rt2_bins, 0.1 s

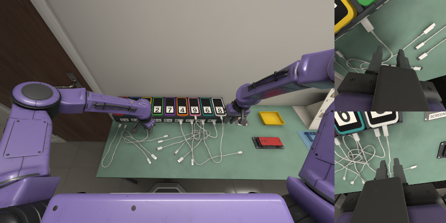R 472 -335 952, 0 0 -100, -2 -100 0, 18. L 464 113 867, 0 0 -100, -66 -75 0, 35. Base. Head 0 55. Camera 122 0 1542, 57 0 -82, 0 -100 0

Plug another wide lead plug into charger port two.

0 128 128 128 128 128 128 206 121 127 128 128 128 108 160 128 128 128 128 128
